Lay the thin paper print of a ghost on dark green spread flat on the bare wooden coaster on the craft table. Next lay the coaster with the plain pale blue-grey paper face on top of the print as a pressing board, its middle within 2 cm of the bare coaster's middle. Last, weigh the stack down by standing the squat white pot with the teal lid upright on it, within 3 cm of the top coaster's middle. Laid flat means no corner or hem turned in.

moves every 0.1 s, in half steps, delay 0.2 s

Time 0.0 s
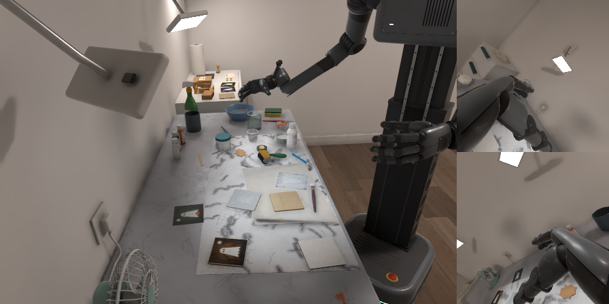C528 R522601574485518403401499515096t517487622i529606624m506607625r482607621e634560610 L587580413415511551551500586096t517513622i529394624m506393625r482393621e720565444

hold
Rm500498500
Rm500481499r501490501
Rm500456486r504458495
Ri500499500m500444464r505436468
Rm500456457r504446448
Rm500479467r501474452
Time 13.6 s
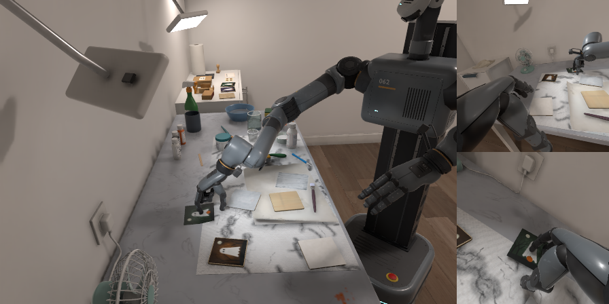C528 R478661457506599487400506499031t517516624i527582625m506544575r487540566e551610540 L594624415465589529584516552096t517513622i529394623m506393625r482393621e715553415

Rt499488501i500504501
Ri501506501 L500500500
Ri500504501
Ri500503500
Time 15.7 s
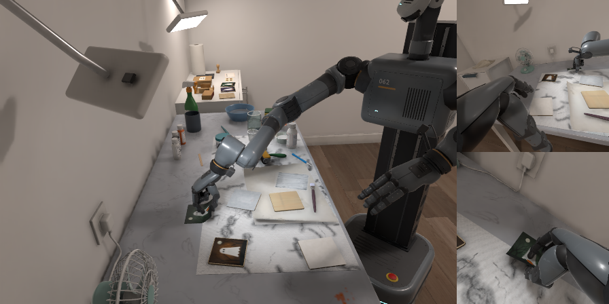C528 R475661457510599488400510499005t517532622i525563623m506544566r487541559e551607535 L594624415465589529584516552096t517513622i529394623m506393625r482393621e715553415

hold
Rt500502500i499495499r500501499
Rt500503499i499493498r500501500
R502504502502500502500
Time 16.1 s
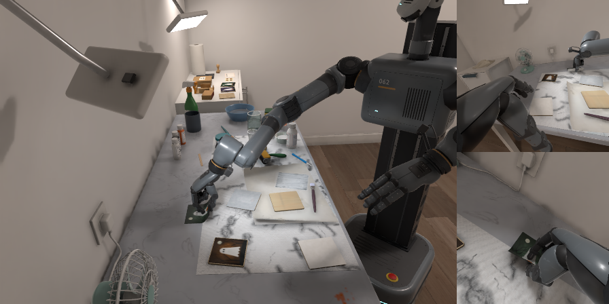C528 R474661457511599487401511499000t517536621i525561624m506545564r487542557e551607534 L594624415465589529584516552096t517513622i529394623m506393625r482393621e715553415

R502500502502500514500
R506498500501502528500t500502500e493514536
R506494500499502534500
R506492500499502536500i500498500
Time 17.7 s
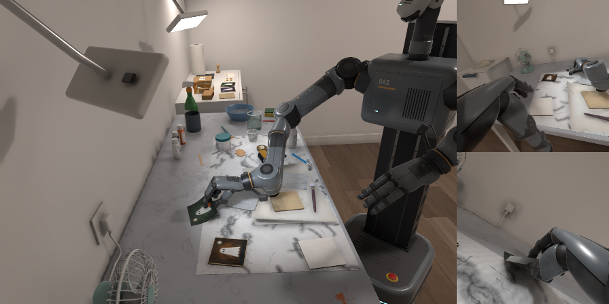C528 R475658457437577490423437502000t517540622i524553623m506545564r486543557e554618545 L594624415465589529584516552096t517513622i529394623m506393625r482393621e715553415

R508486502
R514474502
R522460501e490486514
R528450499e488482514
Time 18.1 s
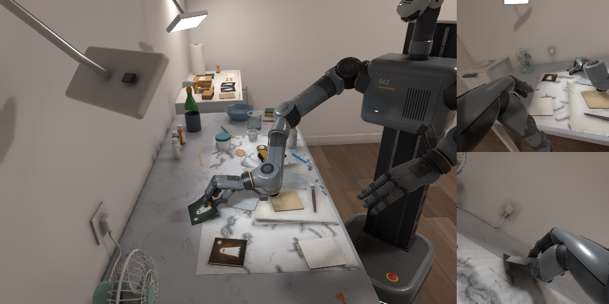C528 R476656457436577490423436502000t517540622i524553624m506545564r486543557e553617545 L594624415465589529584516552096t517513622i529394623m506393625r482393621e715553415

R530446499e488484514
R530450501
R522460501
R516472499500502500500
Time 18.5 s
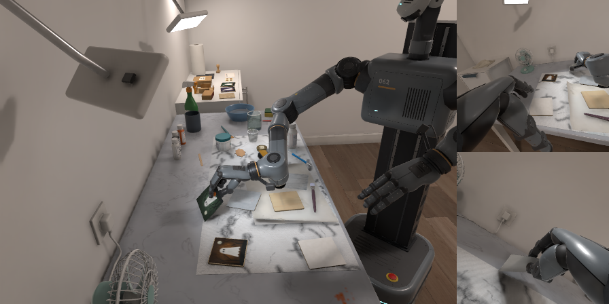C528 R482646457437577490423436502000t517540622i524553624m506545564r486543557e551614549 L594624415465589529584516552096t517513622i529394623m506393625r482393621e715553415

R508484500
hold
hold
hold
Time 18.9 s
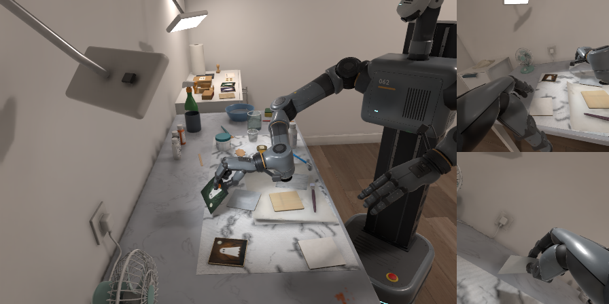C528 R485640457436577490423436502000t517540622i524553624m506545564r486543557e550613550 L594624415465589529584516552096t517513622i529394623m506393625r482393621e715553415

R516496503496502502500
R536492507494506502500
R556488510490510502500
R572484512486514504500e508516502
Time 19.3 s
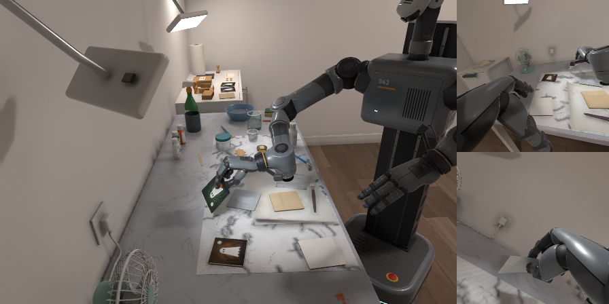C528 R488639458436576490423436504000t517540622i524553624m506545564r486543557e550613550 L594624415465589529584516552096t517513622i529394623m506393625r482393621e715553415

R589484515484516505500e512520498
R599486517482518505500e518528491
R605490519482518505500e522532485
R607500519484518505500e527540483
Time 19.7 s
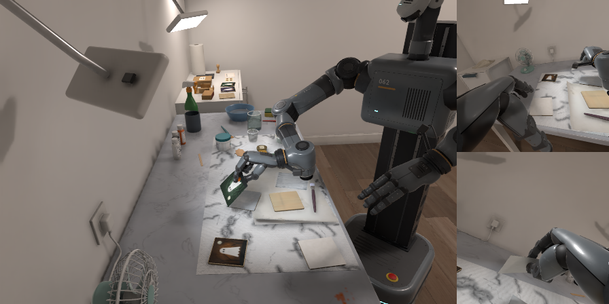C528 R504636460433573489426435519000t517540622i524553624m506545564r486543557e552617551 L594624415465589529584516552096t517513622i529394623m506393625r482393621e715553415

R605510519488516504500e547560482
R603522517490512504500e580588485
R595526517490512502500e600596491
R583526517492510502500e598582495
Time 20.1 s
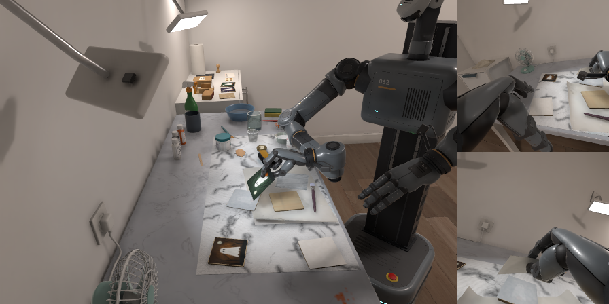C528 R526636464429569489432435534000t517540622i524553624m506545564r486543557e559626549 L594624415465589529584516552096t517513622i529394623m506393625r482393621e715553415

R562528512494508502500e574554500
R544530507e552534500
R528532503e542524505
R518534501e542522507
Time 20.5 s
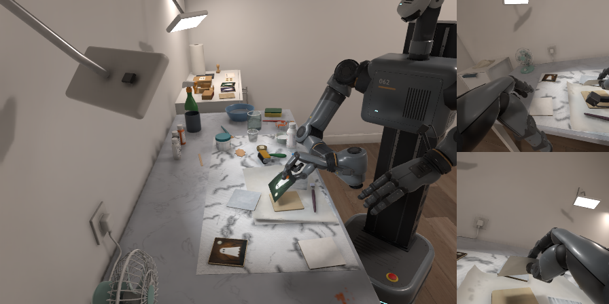C528 R542642467427568489435437541000t517540622i524553624m506545564r486543557e578643548 L594624415465589529584516552096t517513622i529394623m506393625r482393621e715553415

R514534502e542522507
R512534502e542520507
R510532502e540518507
R508528502e538514505
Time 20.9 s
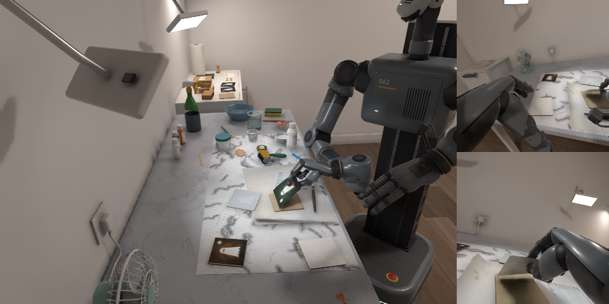C528 R546649468427568490435437541000t517540622i524553624m506545564r486543557e587648549 L594624415465589529584516552096t517513622i529394623m506393625r482393621e715553415

R506518500e524508503
hold
hold
hold
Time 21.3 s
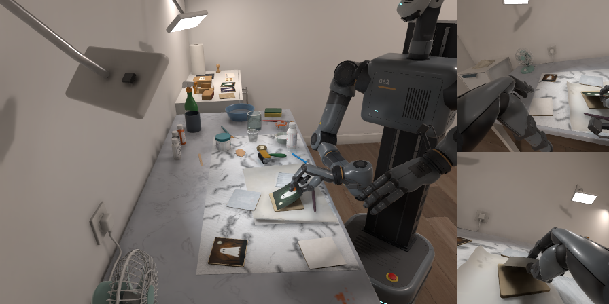C528 R548654468427568489435437541000t517540622i524553624m506545564r486543557e594651550 L594624415465589529584516552096t517513622i529394623m506393625r482393621e715553415

hold
L500494500
Re502490502 L500488500e500488500
R500502500e504482502 L500482500e500482500
R500502500e506476502 L500476500e500476498
Re506474504 L500472500e500474500
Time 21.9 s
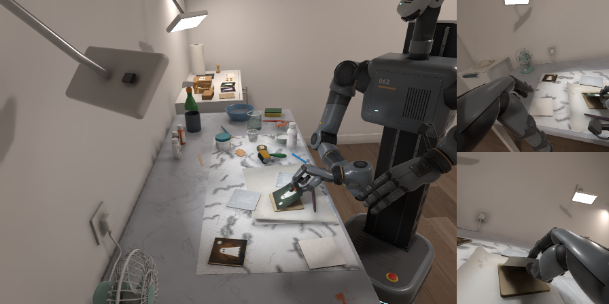C528 R548654468427568489435437541000t517540622i524553624m506545564r486543557e594650550 L594623415465589529584516552096t517513622i529394623m506393625r482393621e715552415

Re506470502 L500468500e500468500
Re506466502 L500466502e500464500
Re506462502 L500460502e500460500
Re508460500 L500458500e500458500
